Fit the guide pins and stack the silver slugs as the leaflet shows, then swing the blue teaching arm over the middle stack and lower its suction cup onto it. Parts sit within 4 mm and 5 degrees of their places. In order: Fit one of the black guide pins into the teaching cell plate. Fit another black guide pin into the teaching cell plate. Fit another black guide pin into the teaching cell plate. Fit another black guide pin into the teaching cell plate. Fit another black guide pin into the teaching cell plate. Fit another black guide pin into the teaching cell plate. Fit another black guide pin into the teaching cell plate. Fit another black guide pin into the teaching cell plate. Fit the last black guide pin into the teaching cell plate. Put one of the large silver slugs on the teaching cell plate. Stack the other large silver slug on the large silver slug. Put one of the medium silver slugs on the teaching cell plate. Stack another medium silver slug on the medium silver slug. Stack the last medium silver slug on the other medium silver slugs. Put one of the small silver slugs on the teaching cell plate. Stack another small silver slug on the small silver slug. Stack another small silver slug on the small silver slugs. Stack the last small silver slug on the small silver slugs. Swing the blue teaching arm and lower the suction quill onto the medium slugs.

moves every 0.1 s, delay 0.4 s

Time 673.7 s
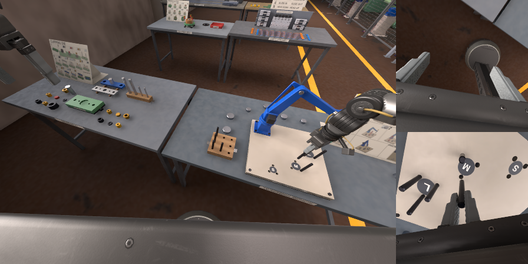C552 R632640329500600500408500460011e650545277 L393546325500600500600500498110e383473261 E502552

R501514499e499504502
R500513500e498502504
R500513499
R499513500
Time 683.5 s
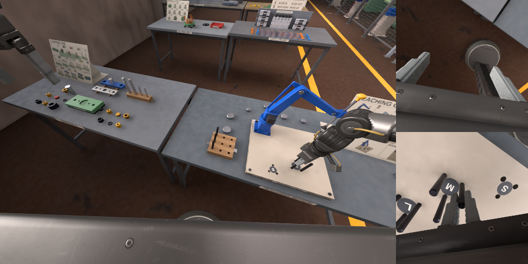C552 R624652318500600500408500460011e651550275 L393546325500600500600500498110e382473261 E502552

hold
hold
hold
hold
hold
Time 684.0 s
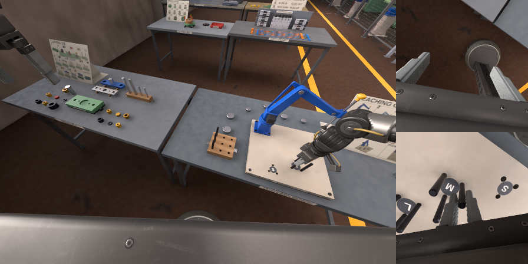C552 R624652319500600500408500460022e651550275 L393546325500600500600500498110e383473261 E502552

hold
R500499500
R500495500
R500484500
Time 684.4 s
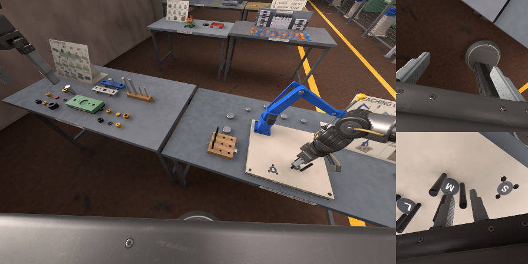C552 R624652319500600500408500460028e651550275 L393546325500600500600500498110e383473261 E502552

R497475500
R492472501
R481477505
R464486511
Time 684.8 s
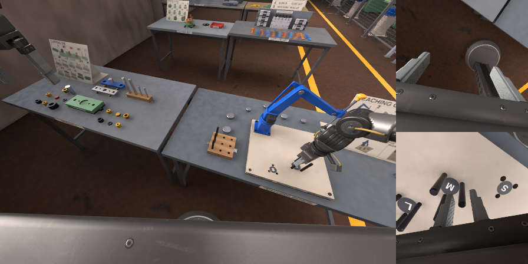C552 R624650319500600500408500460028e651550274 L393546325500600500600500498110e382473261 E502552

R450494515e479492539
R443499517
R441500517
R441500516
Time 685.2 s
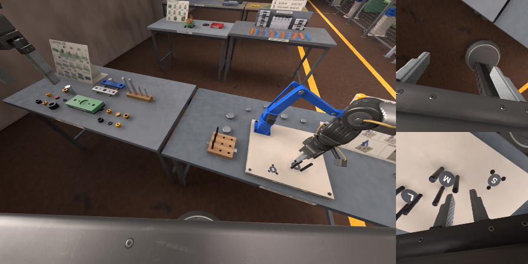C552 R618640320500600500408500460028e651546274 L393546325500600500600500498110e382473261 E502552

R442500515
R441499516e459499542
R442498517e457497539
R441498517e452499537
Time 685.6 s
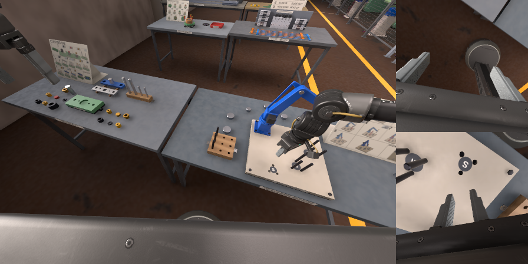C552 R596640326500600500408500460028e641544291 L393546325500600500600500498110e383473261 E502552

R441499516e453502533
R441499516e450503530
R442498517e448502526
R442498516e447500523 Le500500500
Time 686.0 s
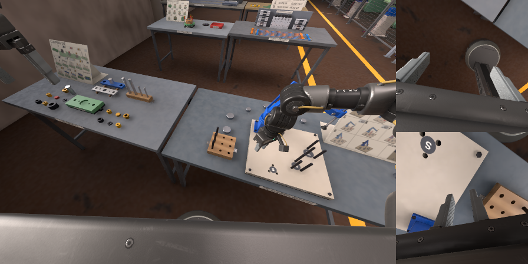C552 R572639333500600500408500460028e624544308 L393546325500600500600500498110e382473261 E502552

R443497516e445501519
R443497516e446499516
R447501514
R455505513
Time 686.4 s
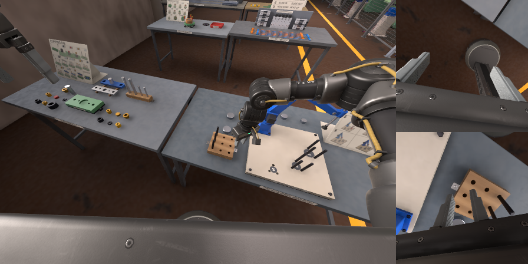C552 R548638339500600500408500460028e603544321 L393545325500600500600500498110e383472261 E502552

R469512509
R485521505
R497526501
R501526500
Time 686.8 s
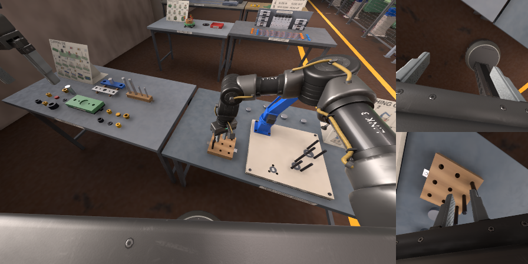C552 R526639345500600500408500460028e581545327 L393546325500600500600500498110e383473261 E502552

R501520500
R500510500
hold
hold
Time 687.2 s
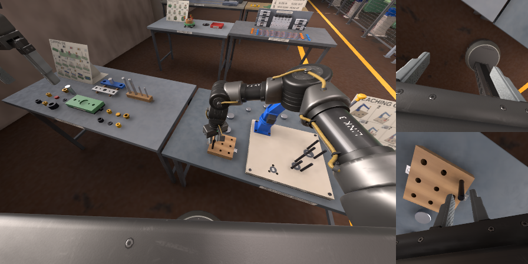C552 R520647347500600500408500460028e571551328 L393546325500600500600500498110e383473261 E502552

hold
hold
hold
R500500500500500500472
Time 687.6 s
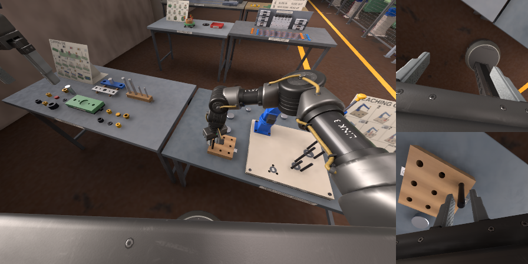C552 R520651347500600500408500460028e571555328 L393546325500600500600500498110e383473261 E502552

hold
hold
hold
hold
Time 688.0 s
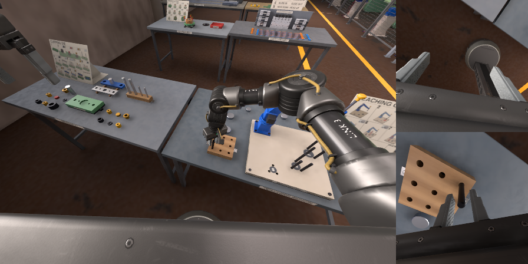C552 R520651347500600500408500460028e571555328 L393546325500600500600500498110e382473261 E502552

hold
R500495500
R500484500
R502474499e505478500
R506472497e509476501
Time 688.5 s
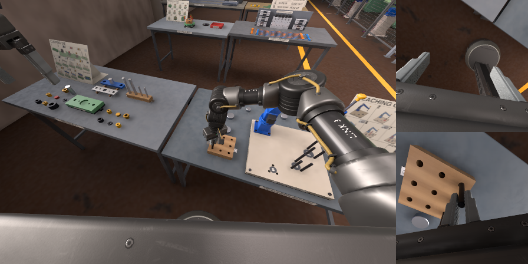C552 R520651347500600500408500460011e571555328 L393546325500600500600500498110e383473261 E502552

R514477494e518483499
R529485487e533489496
R544493482
R553497478
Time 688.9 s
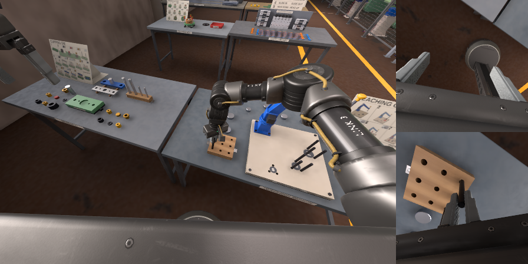C552 R520644347500600500408500460011e572551328 L393546325500600500600500498110e383473261 E502552

R557499476
R556498476
R556497476e556495476
R555498476e552494473
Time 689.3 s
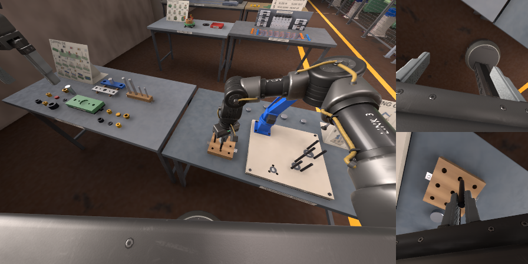C552 R533639341500600500408500460011e584546327 L393546325500600500600500498110e383473261 E502552

R556499475e551496469
R556499476e550498465
R557500476500501500500e549500460
R556501476e547502456
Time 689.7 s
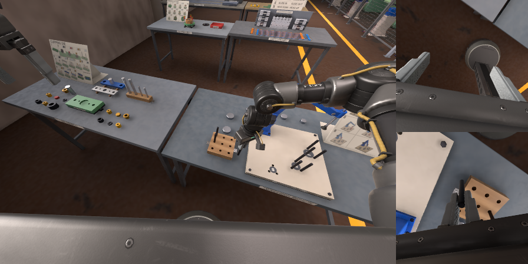C552 R556638332500600500408500460011e607545319 L393546325500600500600500498110e382473261 E502552

R555502476e544503453
R554502476e540501451
R549503478
R539503483
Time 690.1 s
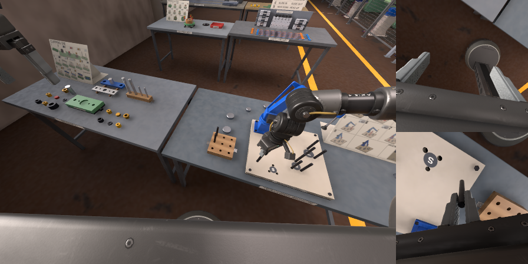C552 R579638322500600500408500460011e628544305 L393546325500600500600500498110e382473261 E502552

R526502489
R513500495
hold
hold
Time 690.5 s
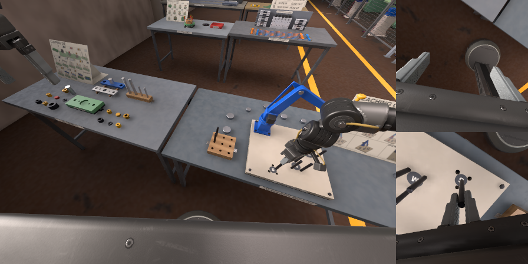C552 R600639314499600500408500461011e645545285 L393546325500600500600500498110e382473261 E502552

R499500500500499500500
hold
R500500500500500500500
hold
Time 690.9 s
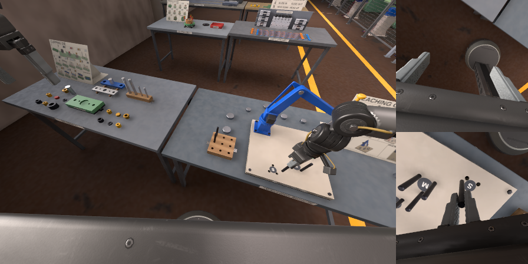C552 R605640311500600500408500461011e649546278 L393546325500600500600500498110e382473261 E502552

R499500500
R494503499
R489507498
R490512498
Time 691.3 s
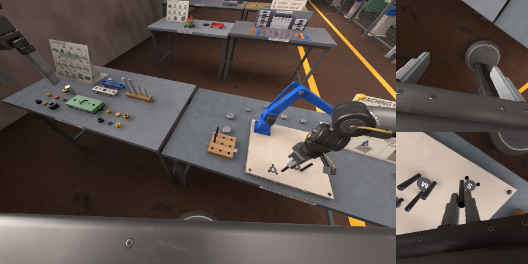C552 R605640312500600500408500460011e649546278 L393546325500600500600500498110e382473261 E502552

R495515499
R499516500
R500515500
R500514500
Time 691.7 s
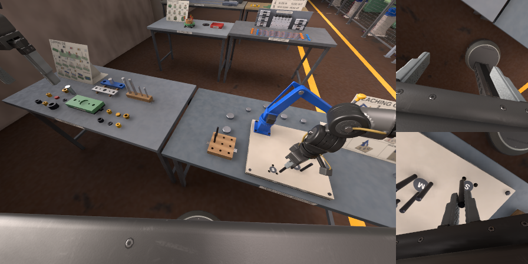C552 R602642311500600500408500460011e648547280 L393546325500600500600500498110e382473261 E502552

R500514500
R499510500
hold
hold
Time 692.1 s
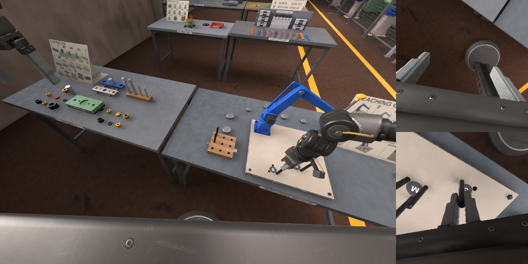C552 R601648311500600500408500460011e647550282 L393546325500600500600500498110e382473261 E502552

R500500500500500500517
hold
hold
R500499500
hold
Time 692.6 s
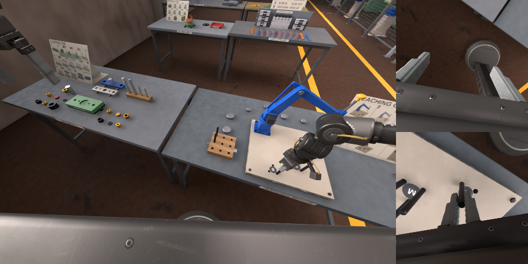C552 R601652311500600500408500460011e646552283 L393546325500600500600500498110e382473261 E502552

hold
R500500500
hold
hold
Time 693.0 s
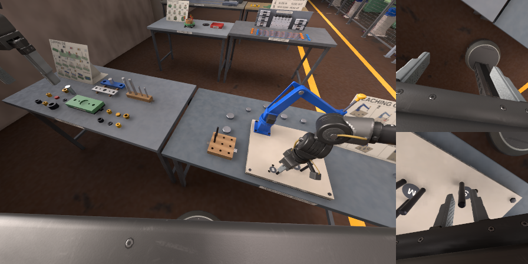C552 R601652311500600500408500460028e646552283 L393546325500600500600500498110e382473261 E502552

R500488500
R499477500
R495473503e499483502 Le501500500
R488477507
R474484516500499500500
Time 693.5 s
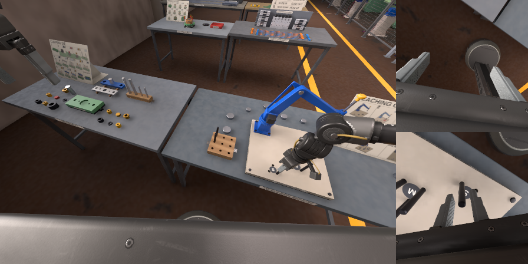C552 R601652311500600500408500460028e646552283 L393546325500600500600500498110e382473261 E502552

R461492525
R453498530
R450500531500499500500
R449499531e455497544
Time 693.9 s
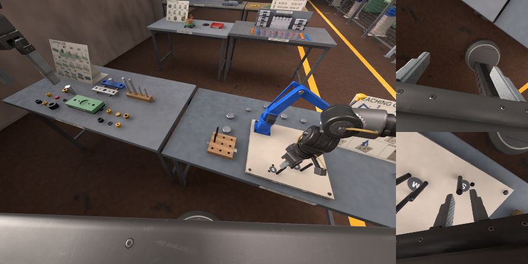C552 R599642313500600500408500460028e645547284 L393546325500600500600500498110e383473261 E502552

R450498530500499500500
R450498531
R450498530500499500500
R450498531
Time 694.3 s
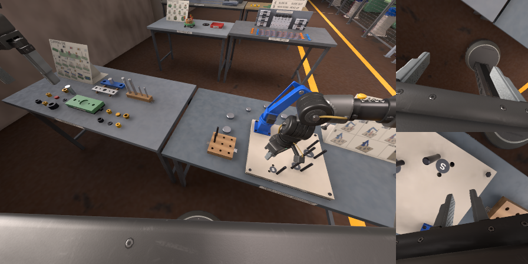C552 R582640323500600500409500459028e632546301 L393546325500600500600500498110e383473261 E502552

R450499531500499500500e449500525
R450499531e448499522
R451498530501499500500e447499518
R451497530e448500515
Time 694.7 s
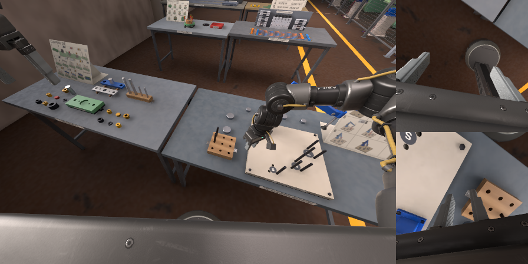C552 R561640336500600500409500458028e612545316 L393546325500600500600500498110e383473261 E502552

R454499528501499501500e450501511
R462503523
R473510517501499500500
R486519510
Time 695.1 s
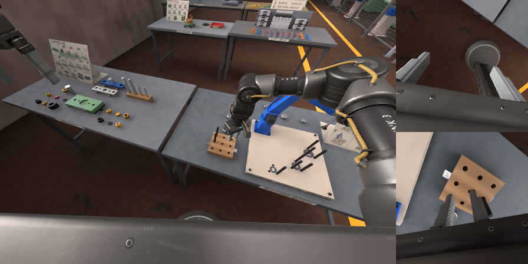C552 R541639348500600500410500457028e591545325 L393546325500600500600500498110e383473261 E502552

R495525504
R500527500
R501522500
R501512500
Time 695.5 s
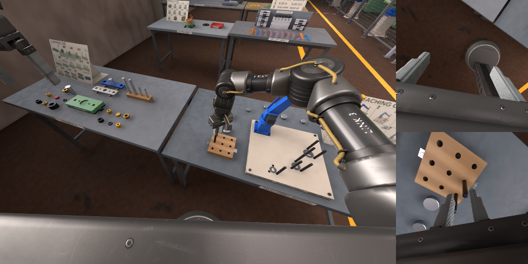C552 R525641357500600500410500456028e573547328 L393546325500600500600500498110e383473261 E502552

hold
R500500500
hold
hold
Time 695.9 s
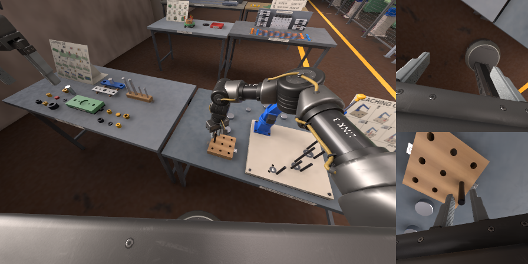C552 R523651359500600500410500456028e569555328 L393546325500600500600500498110e382473261 E502552

R500500500500500500472
hold
hold
hold
hold
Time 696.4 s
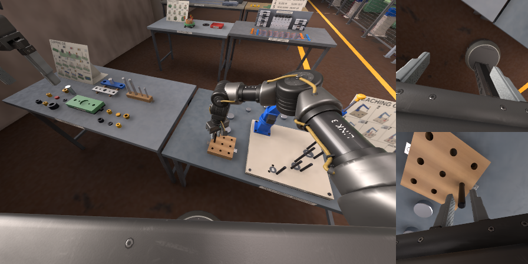C552 R524652359500600501410500456028e569555328 L393546325500600500600500498110e382473261 E502552

hold
R500493500
R500482500
R501474499
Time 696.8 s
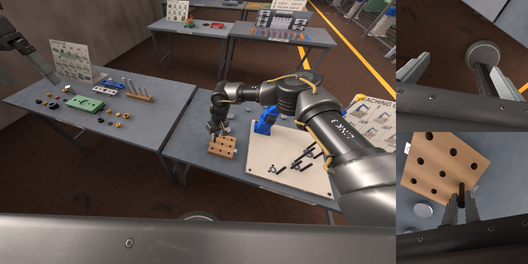C552 R524652359500600501410500456011e569555328 L393546325500600500600500498110e382473261 E502552

R504472498
R513477494
R526486487499499500500e531486497
R539493481e542491493
R547497478e551494490
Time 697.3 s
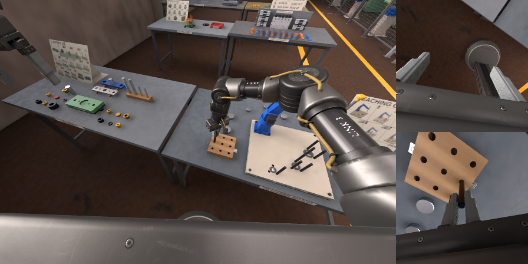C552 R524646358500600501410500456011e570552328 L393546325500600500600500498110e382473261 E502552

R551497476500499500500e554494486
R552498474e553494483
R551498474499499500500 Le500501500
R551498475499499500500
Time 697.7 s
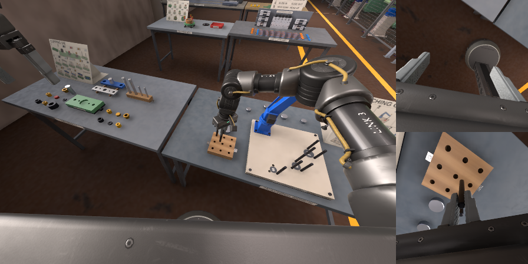C552 R533639354500600500411500455011e582545327 L393546325500600500600500498110e383473261 E502552

R552500475
R552498476500499500500e545495471
R552501475e545495468
R551501475500499500500
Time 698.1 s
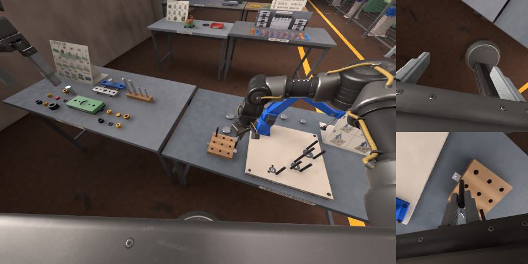C552 R553639344500600501411500454011e603545320 L393547325500600500600500498110e382474261 E502552

R550502476
R549502476499499500500
R543503479499499500500
R533502484
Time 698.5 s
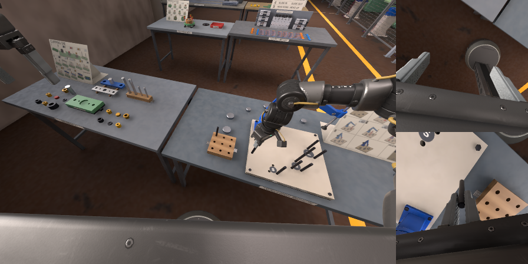C552 R574638335500600500412500453011e623543309 L393546325500600500600500498110e382473261 E502552

R520501490
R509500496
hold
hold
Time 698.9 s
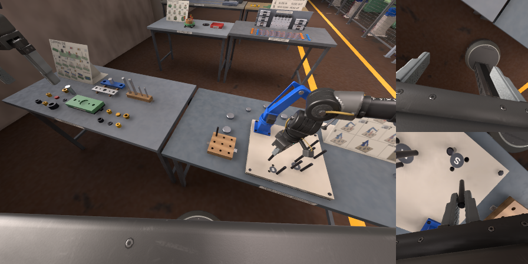C552 R594639325499600500413499451011e639544293 L393546325500600500600500498110e382473261 E502552

R499500500
R500501500
R501508499
R501514498
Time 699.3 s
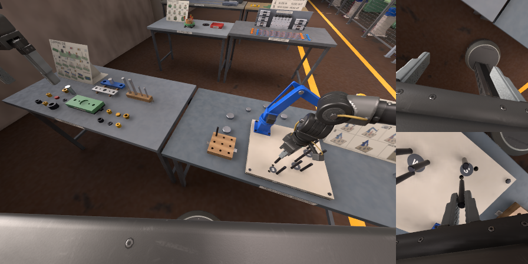C552 R600640323499600500413499451011e642545289 L393546325500600500600500498110e382473261 E502552

R501516498
R500515499e497504503
R500513500e499504504
R500512499
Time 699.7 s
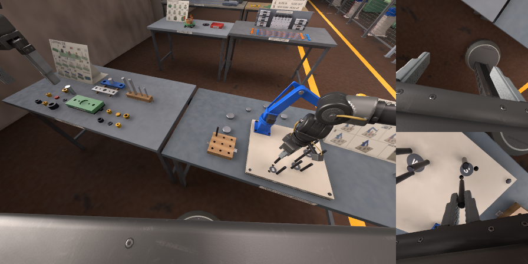C552 R600641323500600500413499451011e642546289 L393546325500600500600500498110e382473261 E502552

R500513499
R500513499
R500508499
hold
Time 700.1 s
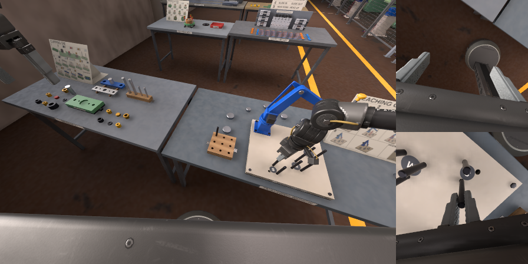C552 R600647322500600500413499451011e641548290 L393546325500600500600500498110e383473261 E502552

hold
hold
hold
R500500500500500500517
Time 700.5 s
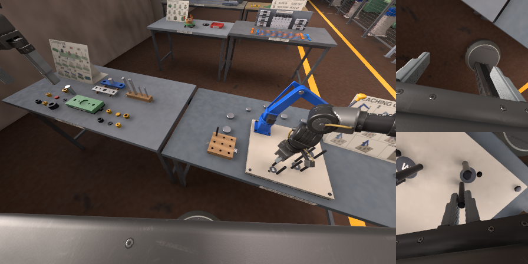C552 R600652322500600500413500451011e641551290 L393546325500600500600500498110e382473261 E502552

hold
R500499500
hold
hold
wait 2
